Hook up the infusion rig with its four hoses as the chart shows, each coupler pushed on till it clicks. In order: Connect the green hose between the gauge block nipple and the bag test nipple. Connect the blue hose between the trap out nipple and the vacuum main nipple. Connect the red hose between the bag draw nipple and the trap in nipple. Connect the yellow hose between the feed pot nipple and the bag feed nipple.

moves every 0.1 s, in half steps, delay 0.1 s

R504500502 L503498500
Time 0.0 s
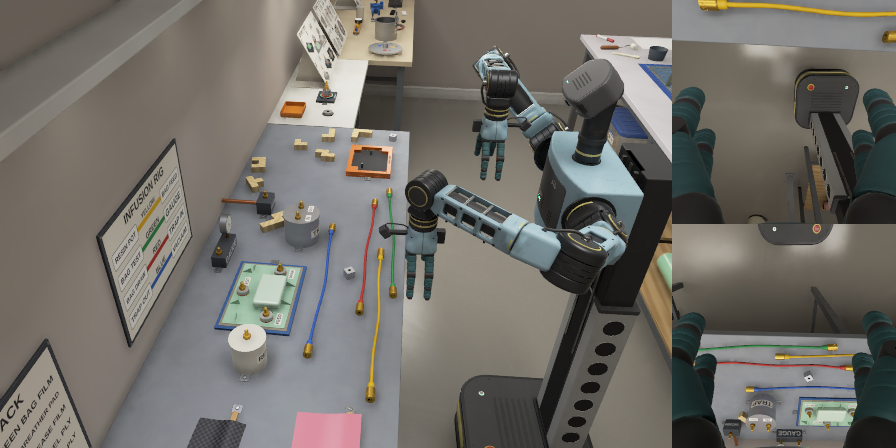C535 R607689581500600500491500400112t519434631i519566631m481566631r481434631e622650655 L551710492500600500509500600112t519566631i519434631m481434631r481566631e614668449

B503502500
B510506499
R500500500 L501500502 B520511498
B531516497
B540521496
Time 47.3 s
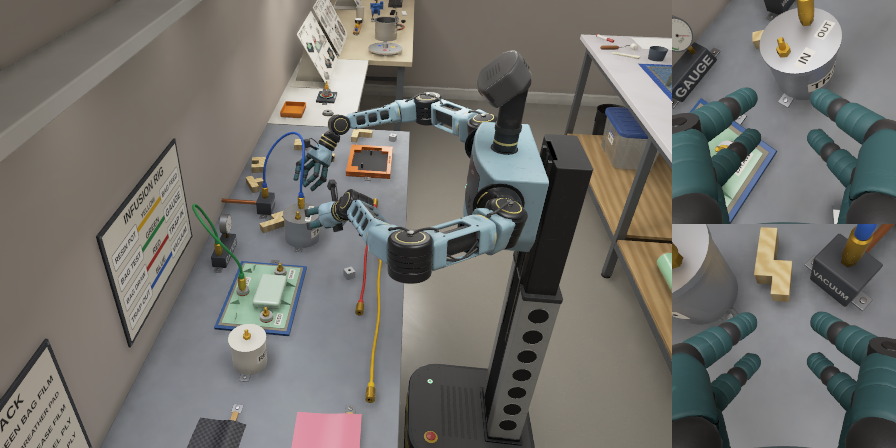C535 R481750658449575458441505580038t518473631i519527631m481527631r481472631e585699692 L493737583454563562588520544038t518527631i519473631m481473631r481528631e545686477

R563498492528470474500 L539512437464504481500
R567500494527470476500 L538512436464506481500e512468493
R570498494528468477500 L539514434464510481500
R573500497529466479500 L539516431465514482500
R578500498529464482500 L543520429464518481500
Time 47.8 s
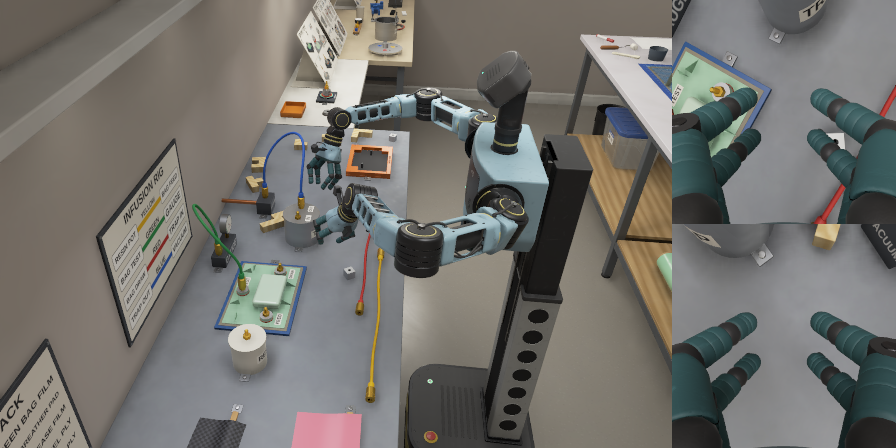C535 R496750657475591468425502566038t518473631i519527631m481527631r481472631e585695692 L502740568465584542591520536038t518527631i519473631m481473631r481528631e548679474

R583502497529464484500 L541522427463522484500
R588502497528464487500 L544524428463524484500
R591504498527464488500e530488514 L544526428463526484500e506498495
R594506501525462490500 L546528426465528482500e510498490
R597508501522462492500 L544530425466530484500
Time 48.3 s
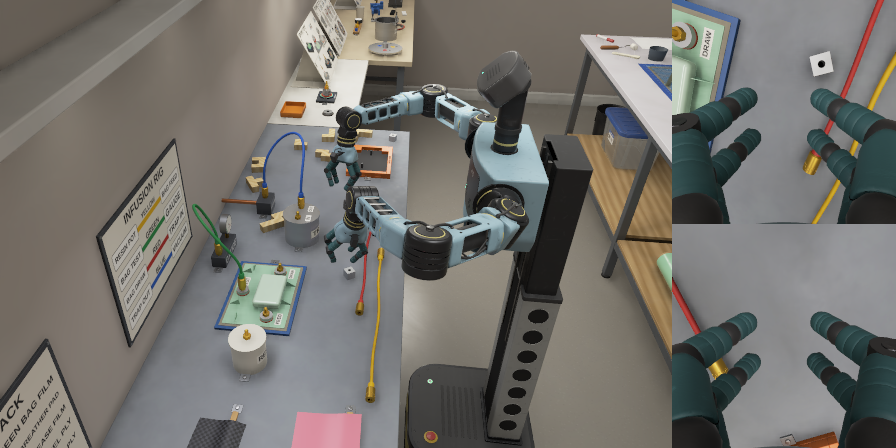C535 R513751658491598484411499545038t518473631i519527631m481527631r481472631e590693695 L511745552481596523597515516038t518527631i519473631m481473631r481528631e551678470

R601514500521462494500 L544536425468532483500
R604516500519464495500 L543540426470532483500
R594518501516468495500 L539540434476528483500
R578518501512474493500 L531536446481520487500
R550512498 L519524466488512492500
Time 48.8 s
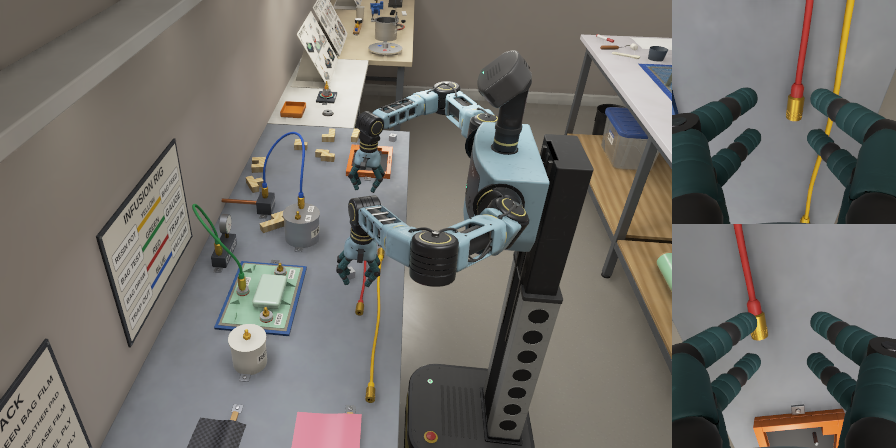C535 R534754659497600499402498521038t518473631i519527631m481527631r481472631e601693699 L521752537496600504600505492038t518527631i519473631m481473631r481528631e554680467

hold
R509502498502496499500 L503504495
L502500499499500498500
hold
hold
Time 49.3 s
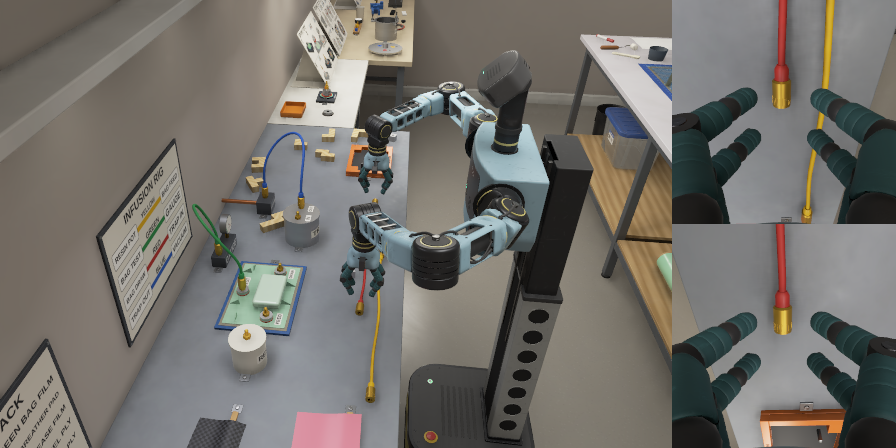C535 R540756659500600502401499514038t518473631i519527631m481527631r481472631e604693699 L523755532499600499599501486038t518527631i519473631m481473631r481528631e555681466

R502498499
hold
hold
R500500500 L500500500
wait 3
R501516494 L502518506
R501532489 L502536512
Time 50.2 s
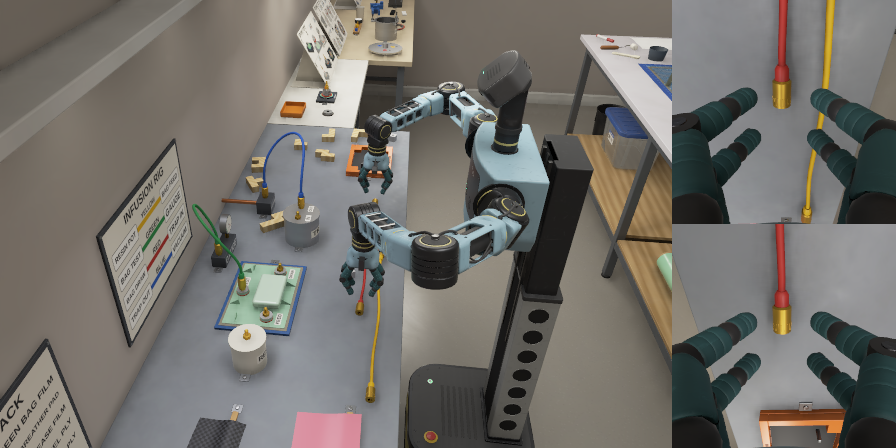C535 R540756659500600502401499513038t518473631i519527631m481527631r481472631e604693699 L523755532500600498599500486038t518527631i519473631m481473631r481528631e555681466

R500554482 L501556520
R499564480 L501566523e470514530
R500564482e472512492 L502564519
R501556486 L503556513
R502542490 L504542507
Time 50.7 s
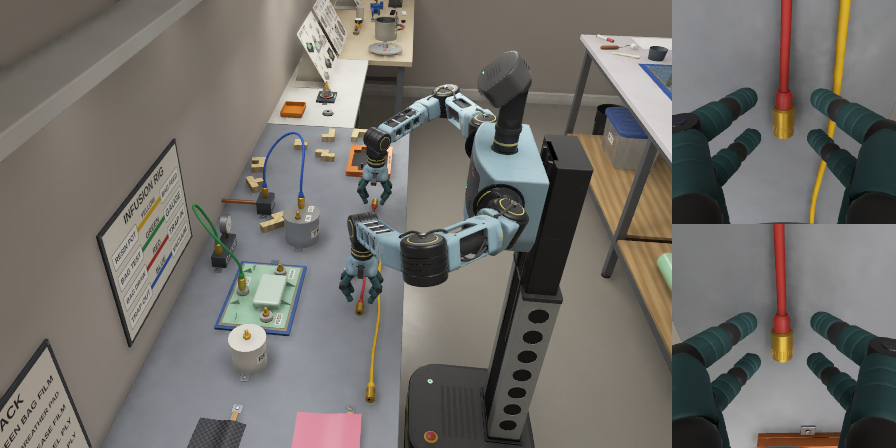C535 R539766656500600502401500513038t518473631i519527631m481527631r481472631e601696699 L523766536500600498599500486038t518527631i519473631m481473631r481528631e550683471

R502530493 L504530505
R502516496 L503518503
R503506497500500500500
hold
hold
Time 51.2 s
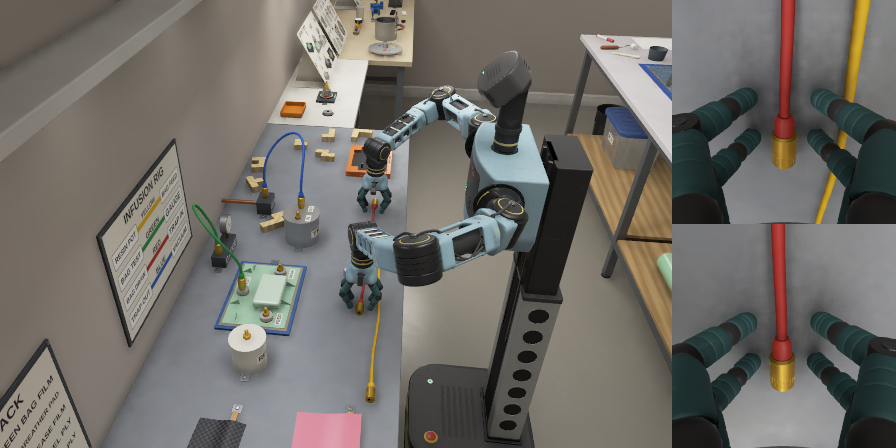C535 R539772655500600502401500514038t518473631i519527631m481527631r481472631e599697698 L523773538500600498599500486038t518527631i519473631m481473631r481528631e548686473

R502500499
hold
Rt500505500i500495500m500495500r500505500 Lt500496500i500505500m500505500r500495500
hold
Rt500505500m500495500 Lt500496500m500505500r500495500
Rt500505500i500495500m500495500r500505500 Lt500496500i500505500m500505500r500495500
Rt500505500i500496500m500495500r500504500 Lt500496500i500505500m500505500r500495500
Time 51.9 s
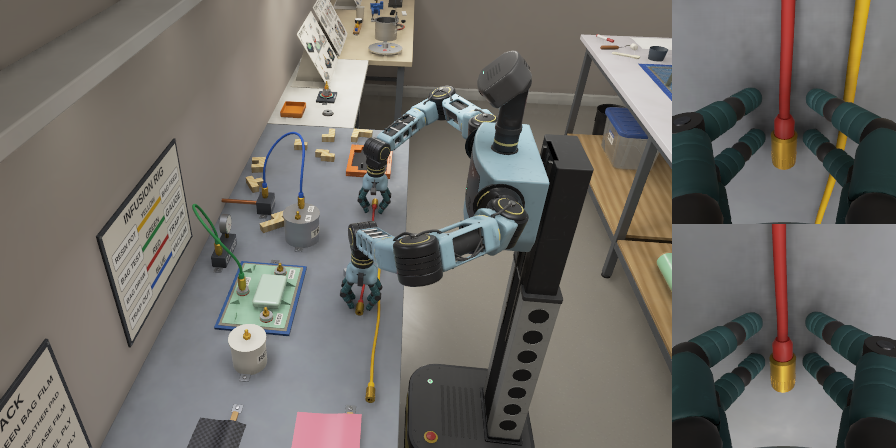C535 R539773655500600502401500514029t518477631i519523631m481523631r481477631e599697698 L523773538500600498599500486030t518523631i519476631m481477631r481523631e548686473

Rt500505500i500496500m500495500r500504500 Lt500496500m500505500r500495500
Rt500505500i500496500m500495500r500504500 Lt500496500i500505500m500505500r500495500
Rt500505500i500496500m500495500r500504500 Lt500496500i500505500m500505500r500495500
Rt500505500i500496500m500495500r500505500 Lt500496500m500499500r500499500
Rt500505500i500496500m500500499r500499500 Lt500496500i500505500m500500499
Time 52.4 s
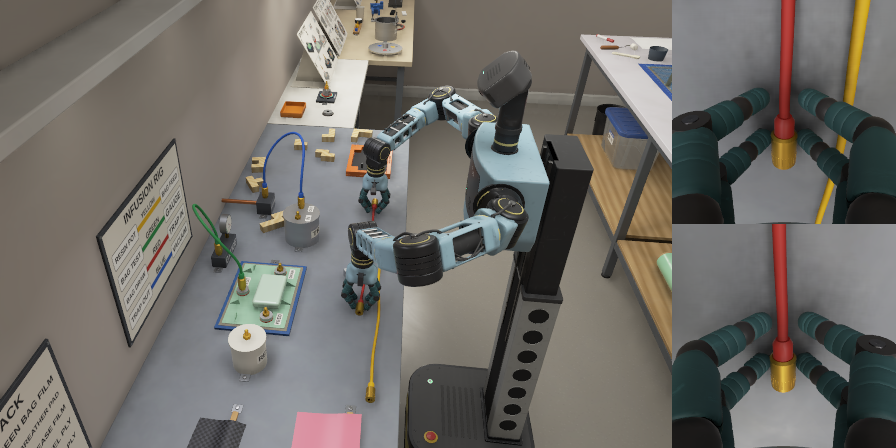C535 R539773655500600502401500514016t518485631i519517631m481517631r481481631e599697698 L523773538500600498599500486018t518517631i519482631m481483631r481518631e548686473

Rt500505500i500496500m500501499 L502500499t500496500i500504500m500500499r500500499
Rt500505500i500496500 Lt500496500i500504500
Rt500505500i500496500 Lt500496500i500504500
Rt500505500i500496500 Lt500496500i500504500m500500501
Rt500506500i500495500 Lt500496500i500504500
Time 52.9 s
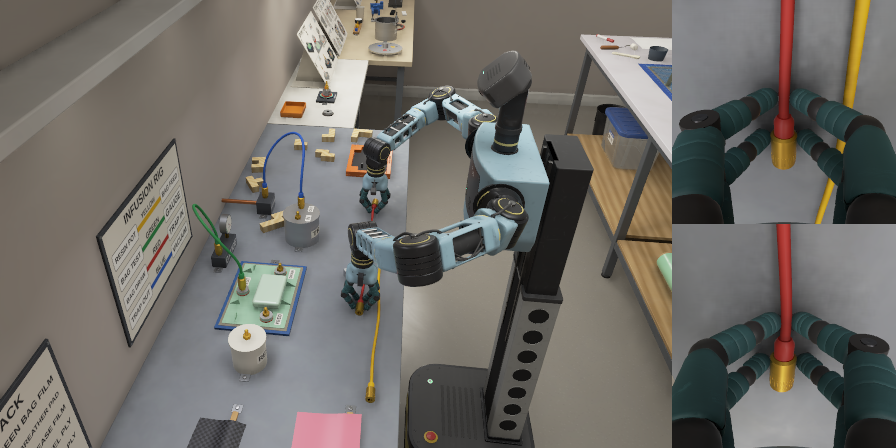C535 R539773655500600502401500514006t518491631i519513631m481518631r481480631e599697698 L523773538500600498599500486007t518511631i519488631m481482631r481518631e548686473

Rt500507500i500499500 Lt500495500i500505500
Rt500509496i500487495m500489497r500512497 Lt500495500i500506500
Rt500525484i500463476m500465481r500536481 Lt500494499i500507499m500500499
Rt500537469i500448451m500451458r500550458 Lt500490495i500515493m500515494r500487496
Rt500540464i500447443m500449450r500551450 Lt500474484i500537474m500539478r500464480
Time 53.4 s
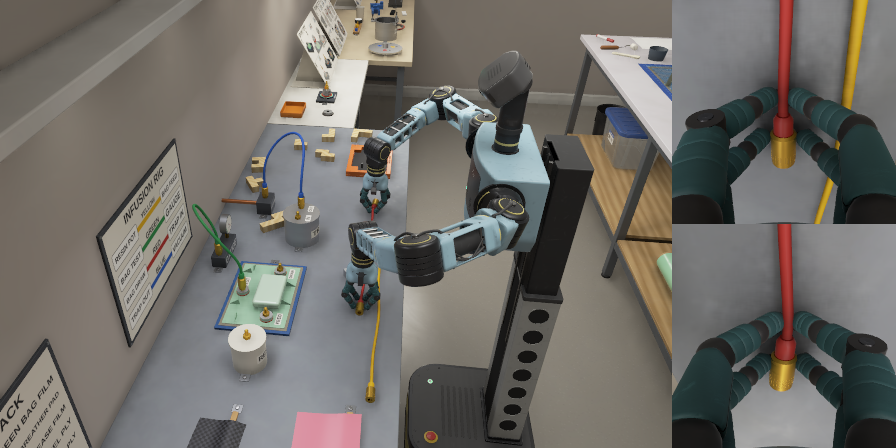C535 R540772655500600502401500513004t518493632i519513632m481516630r481483631e599697698 L523772538500600499599500486005t518510632i519489633m481481632r481518631e548686473

Lt500462470i500550450m500551456r500451458
Lt500460465i500551442m500552448r500449450
R502490499 L502490499t500460466i500550443m500551449
R502470499 L503472500m500550449
R500444497 L501446502
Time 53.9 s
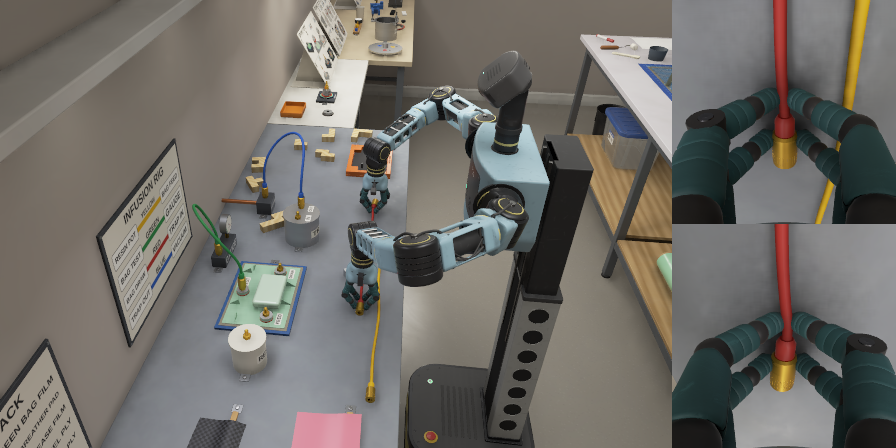C535 R539772655500600502401500514002t518493631i519512631m481515630r481485630e599697698 L523772537500600498599500486002t518509631i519490631m481486630r481516630e548686473

R502420496 L504422502
R503406495 L504406502
R503400495 L503400503
R502408493 L503408503
R501424494 L503426503
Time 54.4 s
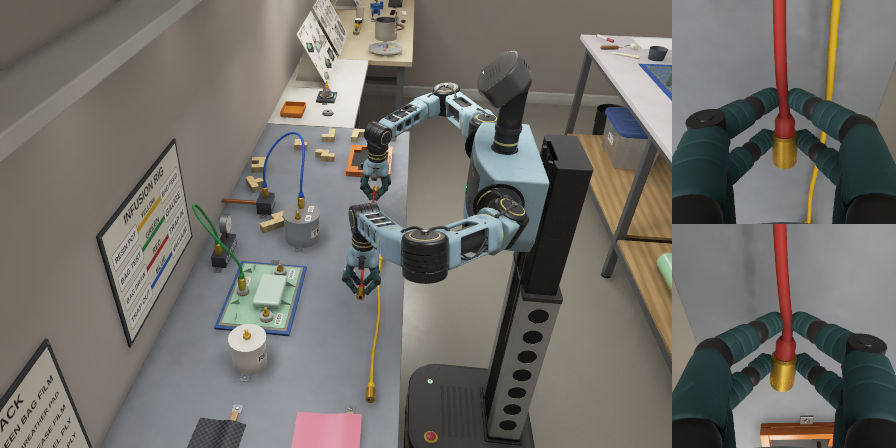C535 R539757654499600502401499514002t518493631i519512631m481515630r481485630e601693699 L523757538499600499599500486002t518509631i519490631m481486630r481516630e551680471

R500448497 L501448502e506478501
R502472499 Le503482503
hold
hold
R502498499
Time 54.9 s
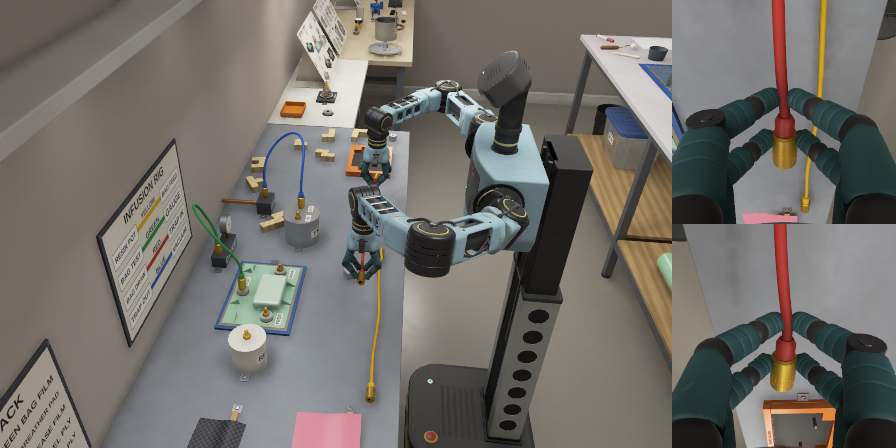C535 R539746654500600502401500514002t518493631i519512631m481515630r481485630e601691699 L523746539500600498599500486002t518509631i519490631m481486630r481516630e552676470

hold
B500501500
B499507500
B497520500
B495534500
B493546500
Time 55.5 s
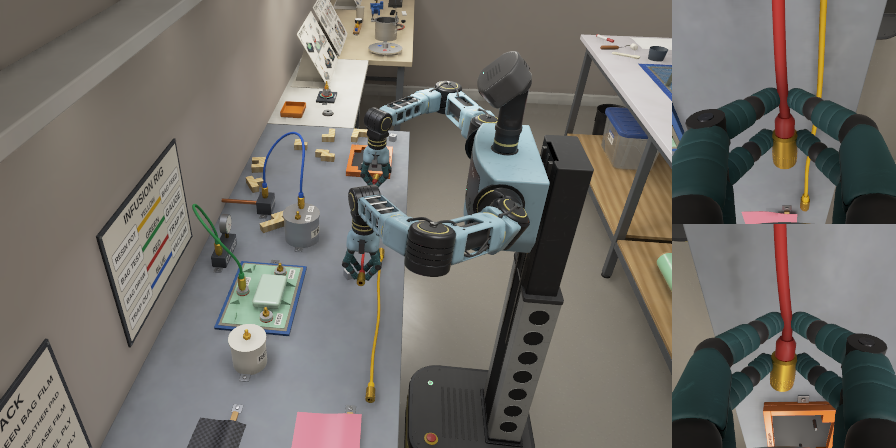C535 R539747652500600501401500514002t519493631i519512631m481515630r481485630e601691695 L523746537500600498599500486002t518509631i519490631m481486630r481516630e552676467

L503500485 B492555500
B491560500
B491561500
B492558500
B493551500
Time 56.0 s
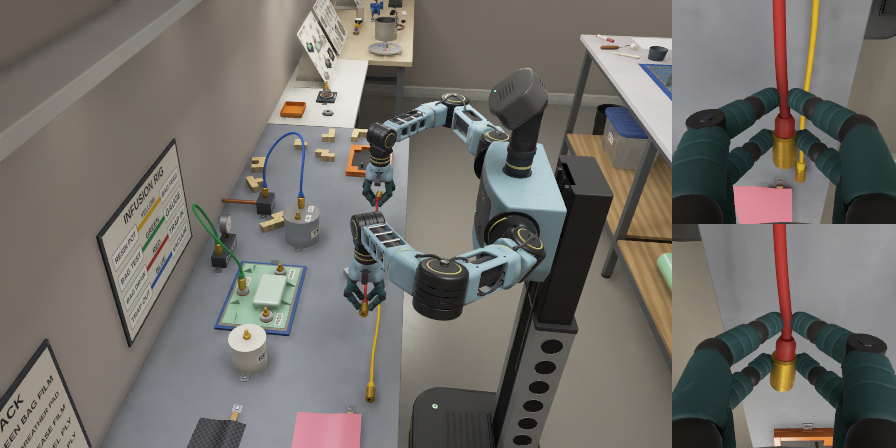C535 R540746621500600502401500513002t519493631i519512631m481515630r481485630e601691667 L524746506500600499599500486002t518509631i519490631m481486630r481516630e553676438

B494540500
B496527501
B498513501
hold
hold
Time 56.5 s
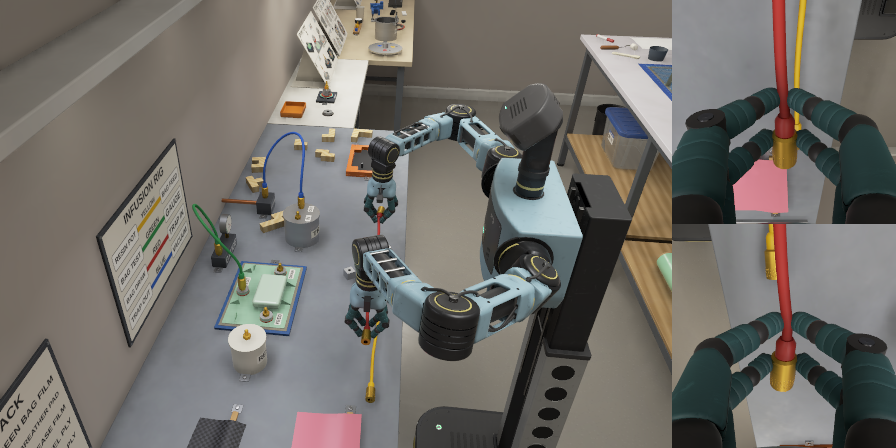C535 R540746602500600503401500513002t519493631i519512631m481515630r481485630e601691648 L524746487500600499599500486002t518509631i519490631m481486630r481516630e553676420

hold
hold
R504496492500500500500
hold
hold
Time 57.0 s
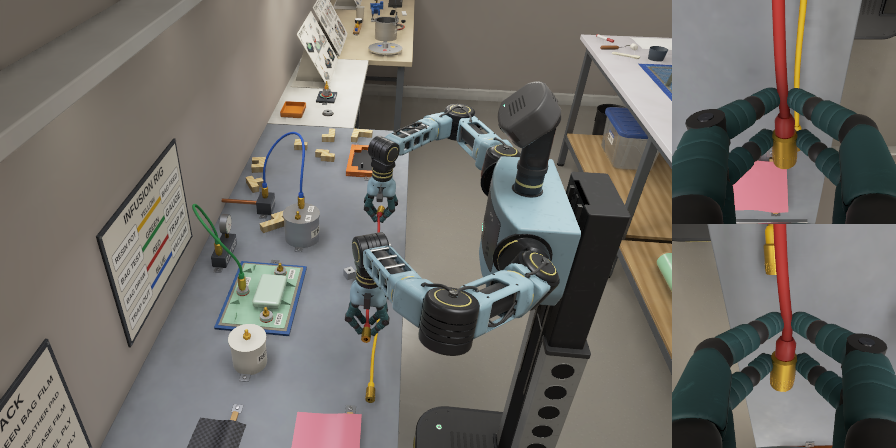C535 R540746604500600502401500513002t519493631i519512631m481515630r481485630e601691648 L524746489500600498599500486002t518509631i519490631m481486630r481516630e553676420

R501500502
hold
hold
hold
R497488500494504505500 L495490504510500500500
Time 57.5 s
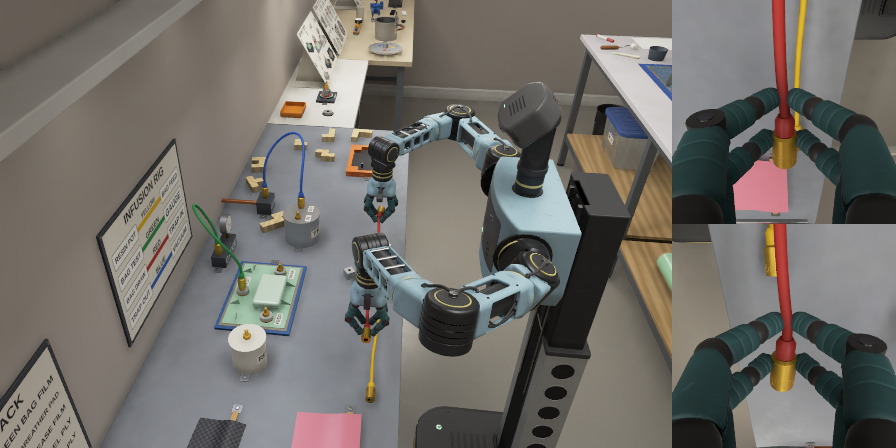C535 R540746603500600502401500514002t519493631i519512631m481515630r481485630e601691648 L524746488500600498599500486002t518509631i519490631m481486630r481516630e553676420

R490480503488510510500 L487478513519500498500
R479468506477516516500 L478468526532498497500
R472462507471520521500 L469464535539498497500
R464458509465520524500 L460464546543498496500
R458458509463520525500 L455468552546498496500
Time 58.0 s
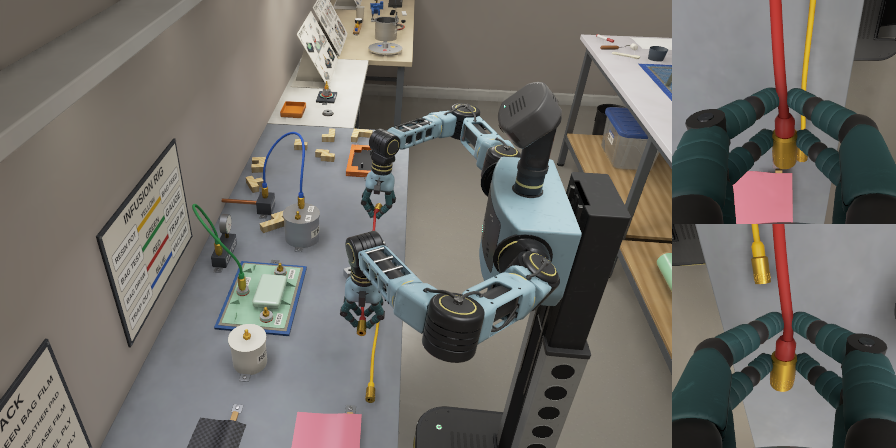C535 R536742604492599491402494521002t519493631i519512631m481515630r481485630e606691649 L520742492501599513599500487002t518509631i519490631m481486630r481516630e555677418

R452460511462518523500 L450472559546496496500
R449462511462518523500 L450478565547494495500
R446466510461516525500 L448484569547494495500
R445468509461516525500 L446490573549492496500
R442472508461516525500 L444496574547490498500e472526528
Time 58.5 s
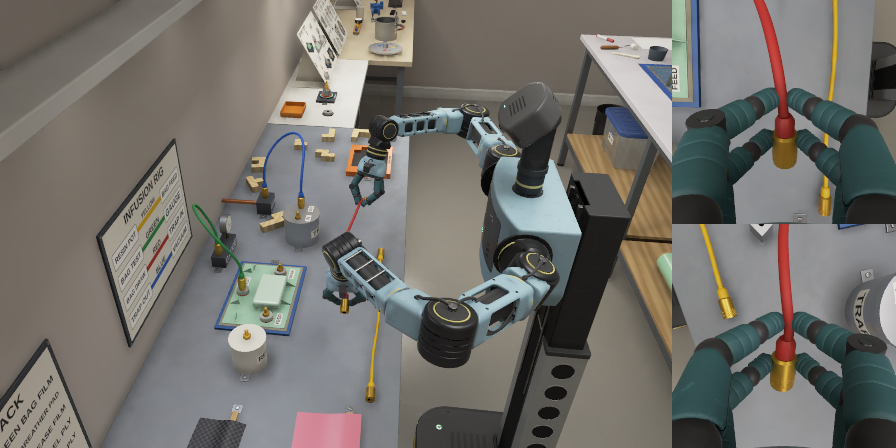C535 R526734606473591467408486537002t519493631i519512631m481515630r481485630e612691650 L510736506505589545599500490002t518509631i519490631m481486630r481516630e552682419

R441474510461516525500 L444500577546486499500e470528533
R439478508462518523500 L443504578544484497500e468534537
R439482508462520523500 L442506581543482499500e471546534
R440486505463522525500 L444510580542480501500e471550537
R441488504463522525500 L447512580541476503500
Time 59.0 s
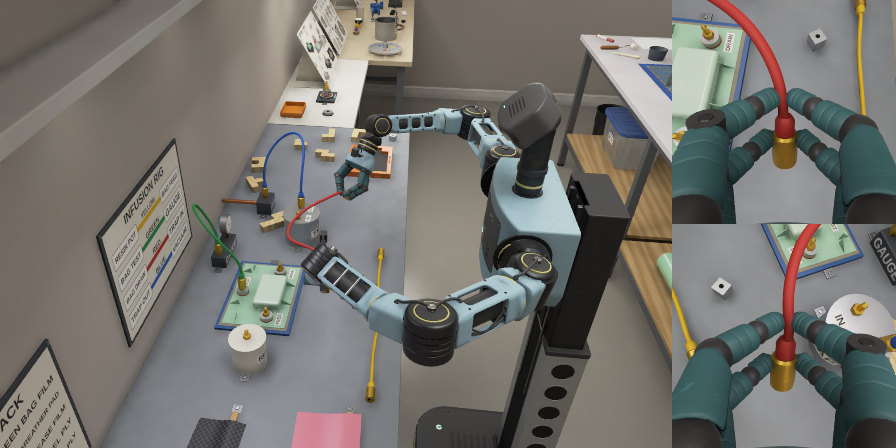C535 R512728607454572448416484552002t518493631i519512631m481515630r481485630e613693650 L497736523502570571600499499002t518509631i519490631m481486630r481516630e546688426

R444492504466524525500 L450516577541474503500
R446494503469526525500 L451518576539472504500
R449498501471530524500 L453518572536468506500
R449500498473532524500 L456518570535466508500
R453502497476534525500 L461520566533464509500
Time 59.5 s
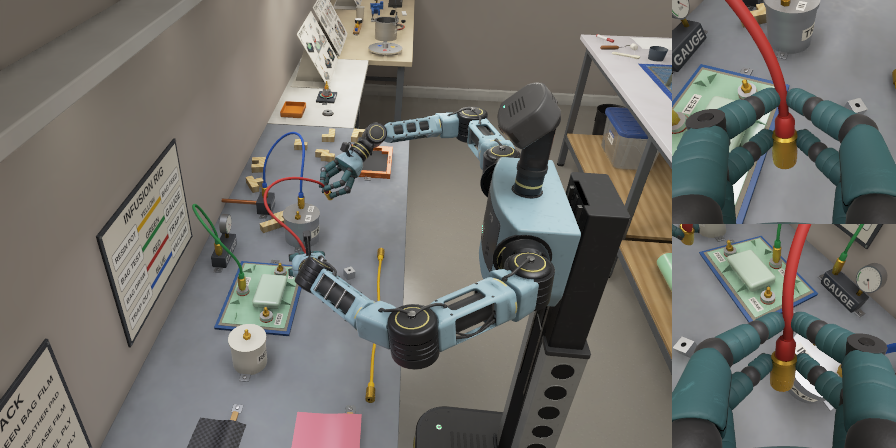C535 R499726609434549444430485570002t518494631i519512631m481515630r481485630e612694650 L485739540486548587599499517002t518509631i519490631m481486630r481516630e542699434

R457504494479536525500 L464520563532464510500
R461506493481538524500 L466520559529462513500
R464508494482538522500 L469520557526460513500
R467508491483540524500 L472518554524460514500
R468508490486540524500 L477518550523460515500
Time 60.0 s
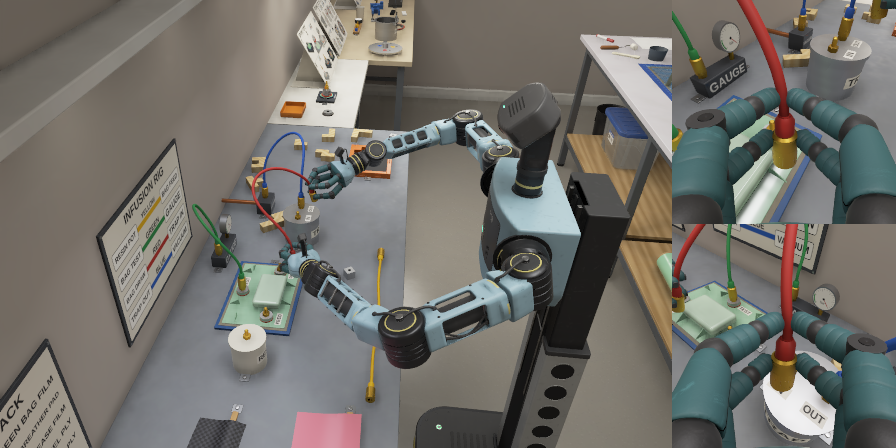C535 R489727609414528458453488588002t518494631i519512631m481515630r481485630e610697650 L476743553460527588591499542002t518509631i519490631m481486630r481516630e539709443

R471510487489542522500 L478516546520458515500e493528570
R474512487492542519500e451512488 L480516542517458514500e497530572
R477514488495544519500 L482516538515456516500e501536580
R480514488497544518500 L484516534513458515500
R485512489497538515500 L488512530510464515500
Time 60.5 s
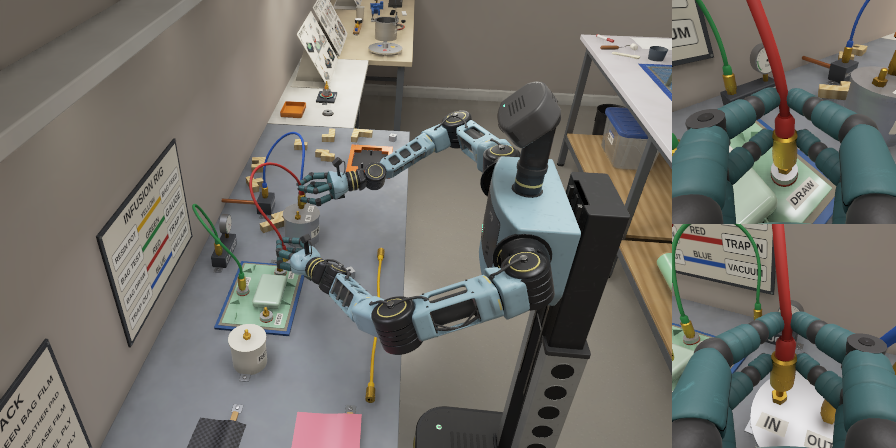C535 R481729609402511484483490598002t518494631i519512631m481515630r481485630e601698648 L469746563434510574575500567002t518509631i519490631m481486630r481516630e538715457

R488508489499530511500 L492508522506472511500
L500502513505482506500
L504500505503490503500
hold
Ri500449444
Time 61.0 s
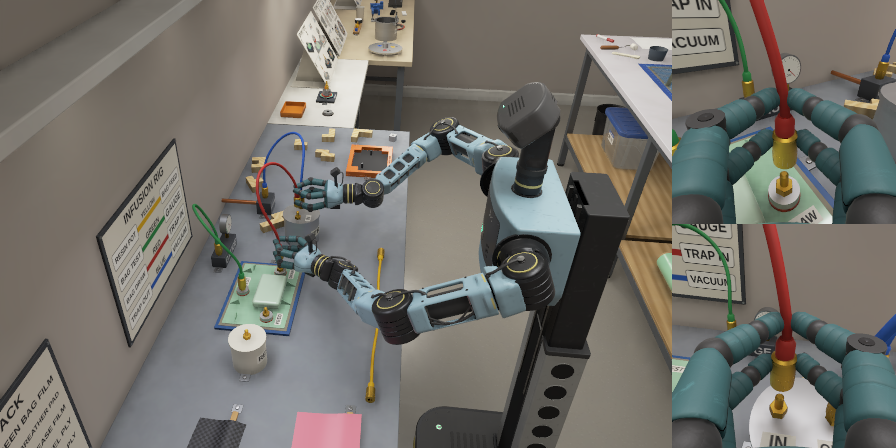C535 R479731608400503504504491600002t518494631i519512631m481515630r481485630e594701645 L467748567420501560560501580002t518509631i519490631m481486630r481516630e539720468

hold
hold
hold
hold
R503496495 L503496497
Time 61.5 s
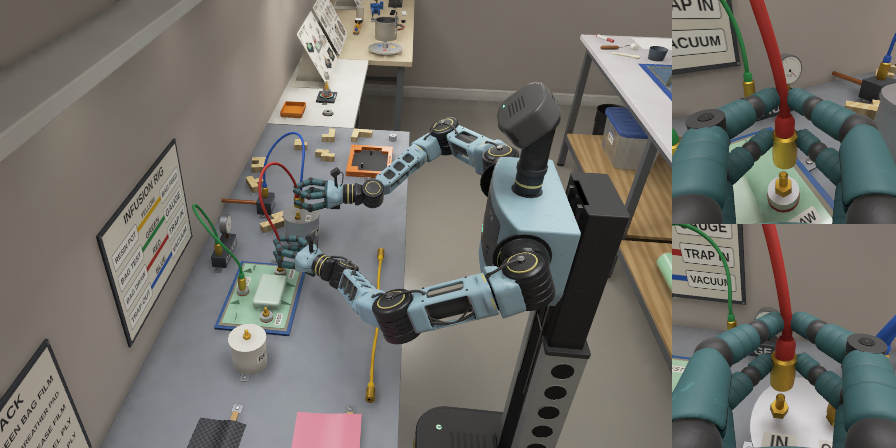C535 R479731608400503504504491600002t518494631i519512631m481515630r481485630e594701645 L467748567420501560560501580002t518509631i519490631m481486630r481516630e539720468

hold
hold
hold
R502506499498500501500 L502506496
R500514500 L499514496
R500520500 L499522496
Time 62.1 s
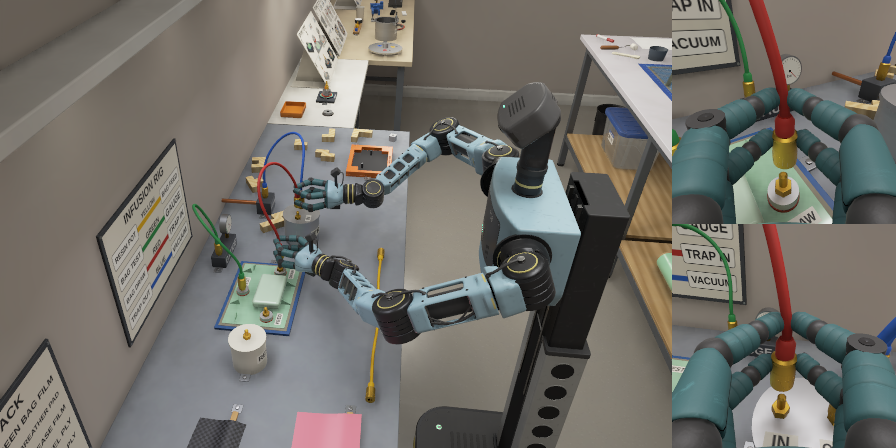C535 R479731608400503504503491600002t518494631i519512631m481515630r481485630e593702645 L467748567420501560560501580002t518509631i519490631m481486630r481516630e539720468

R500522500 L500524497501500502500
R502524499 L503524497
R502526499 L503524497
R503528497 L503526497
R502530496 L503530497
